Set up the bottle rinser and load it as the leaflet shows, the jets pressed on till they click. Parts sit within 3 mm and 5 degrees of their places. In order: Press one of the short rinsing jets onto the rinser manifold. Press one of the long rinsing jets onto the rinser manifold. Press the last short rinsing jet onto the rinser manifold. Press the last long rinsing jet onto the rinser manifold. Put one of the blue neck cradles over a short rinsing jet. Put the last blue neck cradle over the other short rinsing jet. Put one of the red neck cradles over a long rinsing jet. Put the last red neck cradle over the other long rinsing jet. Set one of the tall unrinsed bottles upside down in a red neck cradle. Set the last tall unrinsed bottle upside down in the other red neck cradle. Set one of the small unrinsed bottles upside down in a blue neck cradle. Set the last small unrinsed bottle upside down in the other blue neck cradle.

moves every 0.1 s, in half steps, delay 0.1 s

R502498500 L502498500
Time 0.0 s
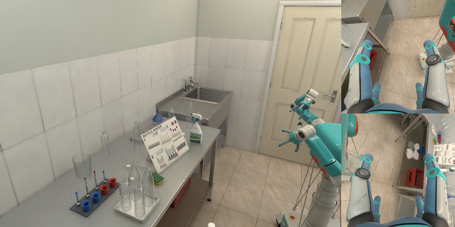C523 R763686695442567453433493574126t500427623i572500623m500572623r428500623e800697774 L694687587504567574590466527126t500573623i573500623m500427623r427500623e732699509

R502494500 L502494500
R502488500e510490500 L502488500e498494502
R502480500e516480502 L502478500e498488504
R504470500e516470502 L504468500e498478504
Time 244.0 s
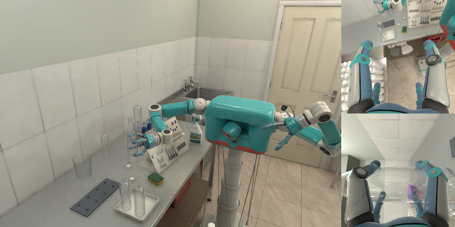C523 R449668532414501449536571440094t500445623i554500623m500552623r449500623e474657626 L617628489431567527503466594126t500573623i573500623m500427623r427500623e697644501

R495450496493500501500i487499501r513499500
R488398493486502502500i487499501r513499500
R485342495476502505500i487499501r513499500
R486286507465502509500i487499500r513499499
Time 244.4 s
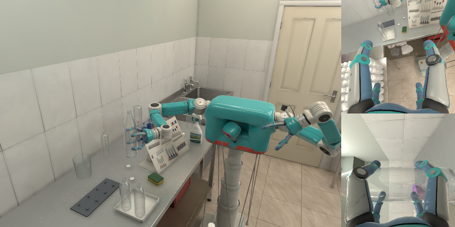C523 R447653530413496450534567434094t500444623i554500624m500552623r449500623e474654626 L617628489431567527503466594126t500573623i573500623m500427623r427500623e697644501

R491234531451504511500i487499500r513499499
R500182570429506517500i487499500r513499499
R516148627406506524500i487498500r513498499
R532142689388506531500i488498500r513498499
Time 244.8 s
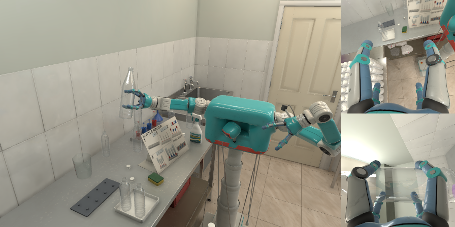C523 R446593540414467461526537411094t500445623i554500624m500552623r449500623e475639625 L617628489431567527503466594126t500573623i573500623m500427623r427500623e697644501

R546172741382506533500i488498500r513498500
R552236764397504531500i488498500r513498500
R552296768414502527500i488498500r513498500
R547354759434502521500i488498500r513498500
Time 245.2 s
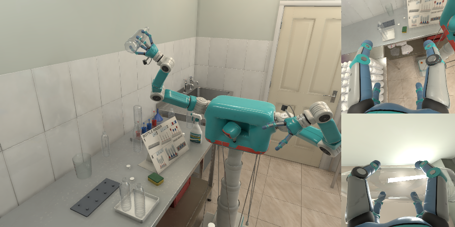C523 R456528591425434505523467409094t500445623i554500624m500552623r449500623e479621628 L618628489431567527503466594126t500573623i573500623m500427623r427500623e697644501

R541402733450500515500i488498500r513498500e512462547
R532438689465500511500i488498500r513498500e508476541
R519468624480500506500i488498500r513498500e504488530
R509486563491500505500i488498500r513498500
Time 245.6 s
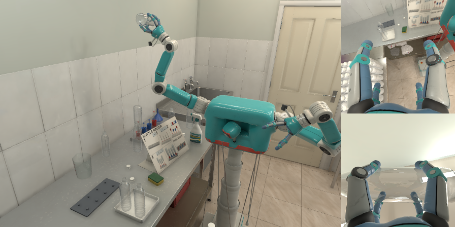C523 R464509634432432527528442423094t500445623i554500624m500552623r449500623e481612637 L618628490431567527503466594126t500573623i573500623m500427623r427500623e697644501

R504494519i488498500r513498500
Ri488498500r513498500
Ri488498500r513498499
Ri488498500r513498499
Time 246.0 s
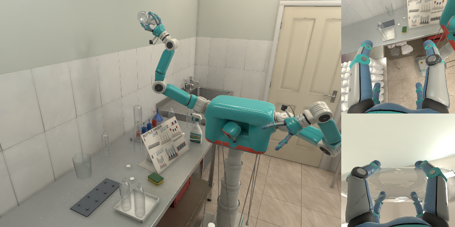C523 R466508642433432529529440426094t500445623i554500624m500552623r449500623e482612639 L617628489431567527503466594126t500573623i573500623m500427623r427500623e697644501

R500498504498500499500i488498500r513498499
R503494528496500500500i488498500r513498500
R510490577488498503500i488497500r513498500
R516490636475496507500i488497500r513497500
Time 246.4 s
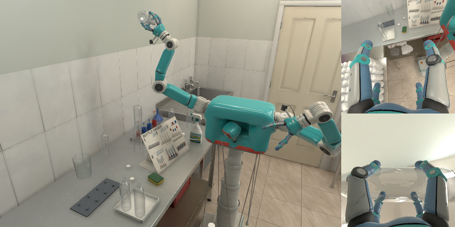C523 R466507645433432531529438427094t500445623i554500624m500552623r449500623e482611640 L617628489431567527503465594126t500573623i573500623m500427623r427500623e697644501

R520498686465494509500i488497500r513497500
R521516724453494512500i488497500r513497500
R521542743442492513500i488497500r513497500e510496551
R514576760427488516500i488497500r513497500e512494542
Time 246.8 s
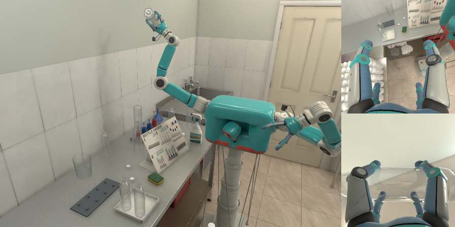C523 R471509687437439547537423449094t500445623i554500624m500552623r449500623e484610650 L618628489431567527503466594126t500573623i573500623m500427623r427500623e697644501

R507610757421486515500i488497500r513497499e514490537
R496632730423486512500i488497500r513497499e516486533
R488638689431486509500i488497500r513497499e517486531
R482636649440488506500i488497500r513497500e515492535
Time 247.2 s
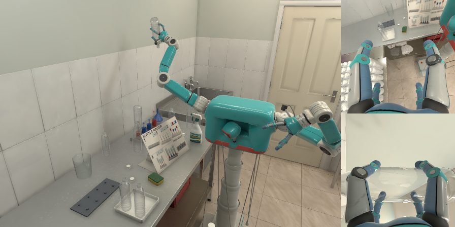C523 R472531735436461566548413494094t500445623i554500624m500552623r449500623e487608659 L618628489431567527503466594126t500573623i573500623m500427623r427500623e697644501

R476640627446488504500i488497500r512497500e512500536
R472642608451488502500i488497500r512497500e512506538
R469644594458488501500i488497500r513497500e508514536
R470632572467490501500t500508501i488497500r513497500e503520532
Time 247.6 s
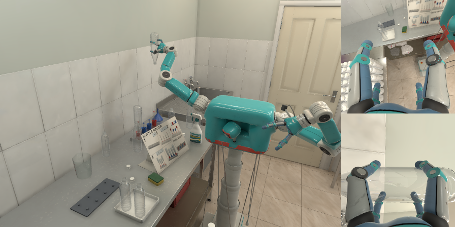C523 R467566766430489571550422538094t500445623i554500624m500552623r449500623e490607667 L618628489431567527503466594126t500573623i573500623m500427623r427500623e697644501

R475600546477492498500i488497500r513497500e501516522
R486552522487496499500i488497500r513497499
R496514505i488497500r513497499
R502500501i488497500r513497499
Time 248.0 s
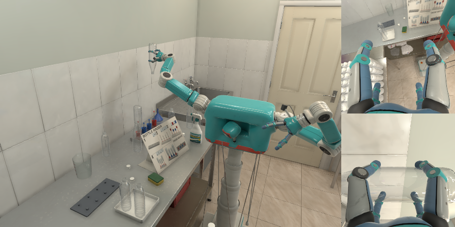C523 R462584775427499568548429551094t500445624i554500624m500552623r449500623e490611672 L617628490431567527503466594126t500573623i573500623m500427623r427500623e697644501

Ri488497500r513497499
Ri488497500r513497499
R500506500i488497500m500489500r513497499
R502526501i488497500r513497499
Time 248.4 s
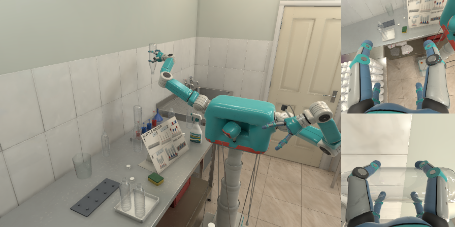C523 R462585775427499568548429551094t500445624i554500624m500552623r449500623e490611672 L617628489431567527503466594126t500573623i573500623m500427623r427500623e697644501

R502552501i488497500r513497499
R499582502i488497500r512497500
R499602502498500499500i488497500r512497500
R499610502i488497500r513497500
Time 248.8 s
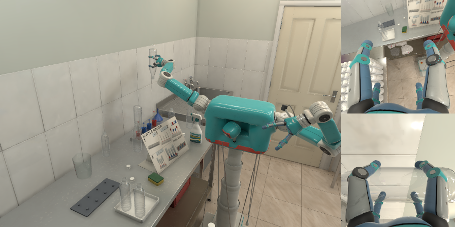C523 R463596775427499568548429551094t500445624i554500624m500552623r449500623e489609669 L618628489431567527503466594126t500573623i573500623m500427623r427500623e697644501

R499612502i488497500r513497500
R501612503i488497500r513497500
R501614503i488497500r513497499
R499612502i488497500m500490501r513497499
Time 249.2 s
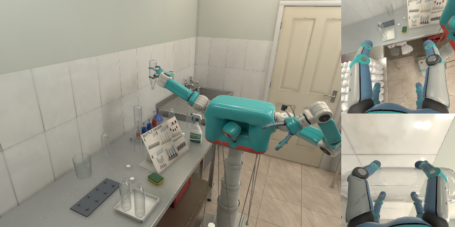C523 R463624775427501568548429552094t500445624i554500624m500552623r449500623e488611668 L618628489431567527503466594126t500573623i573500623m500427623r427500623e697644501

R499612502i488497500r513497499
R501610503i488497500r513497499
R501612503t500508500i488497500m500489500r513497499
R501610503i488497500r513497499
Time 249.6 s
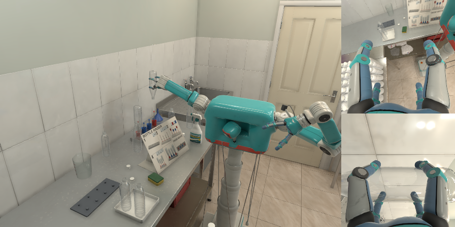C523 R463649775427502568547429552094t500445624i554500624m500552624r449500623e488617673 L618628489431567527503466594126t500573623i573500623m500427623r427500623e697644501

R499596502i488497500r513497499
R500574500i488497500r513497499
R500548500i488497500r513497500
R500522500i488497500r513497500
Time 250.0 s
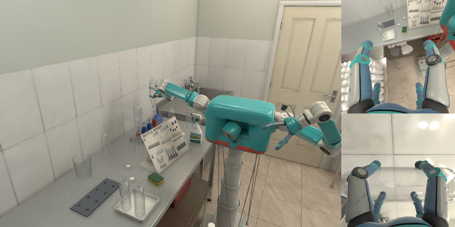C523 R463668775427502568546429552094t500445624i554500624m500552624r449500623e489625680 L617628490431567527503466594126t500573623i573500623m500427623r427500623e697644501

R500504500i488497500m500490500r513497500
Ri488497500r513497499
Ri488497500r513497499
R502504501i488496500r513497499
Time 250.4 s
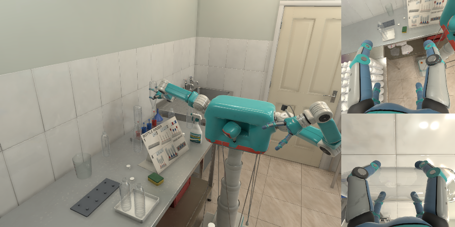C523 R462670775426502568546429552094t500445624i554500624m500552624r449500623e489627681 L618628489431567527503466594126t500573623i573500623m500427623r427500623e697644501

R507522499i488496500r513497499
R510544498i488496500r513497500
R506562501i488496500r513497500
R502574501i488496500r513496500
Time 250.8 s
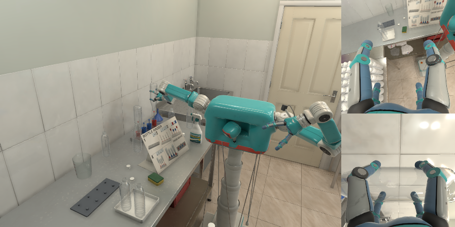C523 R464676775426502568546429553094t500445624i554500624m500552624r449500623e489629682 L618628489431567527503466594126t500573623i573500623m500427623r427500623e697644501

R500578500i488496500r513496499
R500574500i488496500r513496499
R502566501i488496500r513496499
R502558501i488496500r513496499
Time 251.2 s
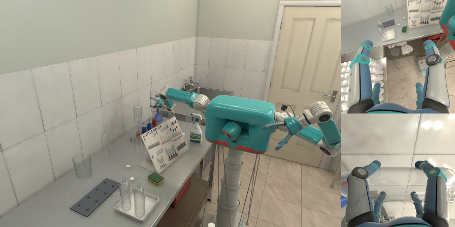C523 R464693775426502567546429553094t500445624i554500624m500552624r449500623e491639687 L618628489431567527503466594126t500573623i573500623m500427623r427500623e697644501

R500544500i488496500r513496499e504538506 Le501500498
R500532500i488496500r513496500
R500526500i488496500r513496500
R502522501i488496500r513496500
